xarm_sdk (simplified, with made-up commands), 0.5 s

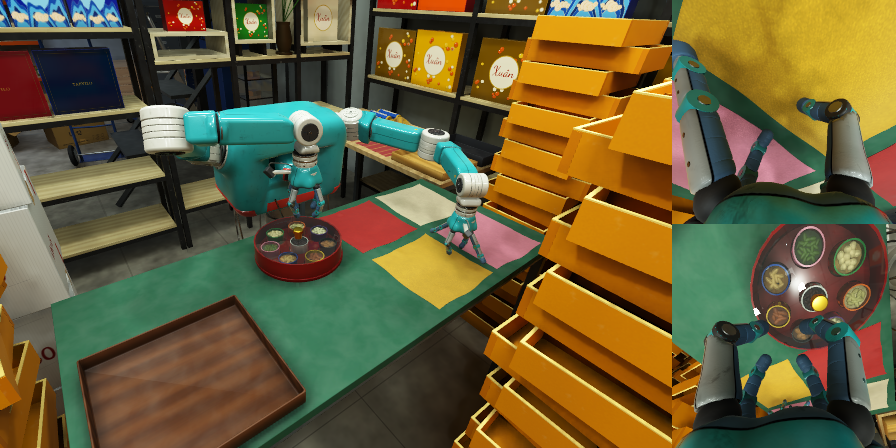R 397 -131 190, 0 0 -100, -30 95 0, 48, tips 0 -30 123, 31 0 124, 0 31 123, -31 0 123. L 596 286 23, 0 1 -100, -1 -100 -1, 42, tips 0 28 123, 96 0 109, 0 -28 123, -96 0 109. Base. Camera 1097 -560 648, -68 52 -52, 59 81 4
right.set_servo_cartesian([396.6, -131.1, 190.2, -180.0, -0.1, -162.7])
right.set_gripper_position(322)
right.move_thumb(0.0, -30.5, 122.8)
right.move_index(31.1, 0.0, 123.5)
right.move_middle(0.0, 30.6, 123.1)
right.move_ring(-30.6, 0.0, 123.1)
left.set_servo_cartesian([595.8, 285.7, 23.4, -179.6, 0.2, -0.4])
left.set_gripper_position(282)
left.move_thumb(0.0, 27.6, 123.2)
left.move_index(95.7, 0.0, 109.1)
left.move_middle(0.0, -27.6, 122.9)
left.move_ring(-95.6, 0.0, 109.1)
base.move(0.0, 0.0, 0.0)

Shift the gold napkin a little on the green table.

right.set_gripper_position(323)
right.move_thumb(0.0, -30.9, 122.8)
right.move_index(31.3, 0.0, 123.5)
right.move_middle(0.0, 30.5, 123.2)
right.move_ring(-30.8, 0.0, 123.1)
left.set_servo_cartesian([595.1, 285.7, 6.4, -179.6, 0.2, -0.4])
left.set_gripper_position(284)
left.move_thumb(0.0, 27.8, 123.2)
left.move_index(96.0, 0.0, 109.1)
left.move_middle(0.0, -28.0, 123.0)
left.move_ring(-96.0, 0.0, 109.1)
base.move(0.2, 0.0, 0.0)
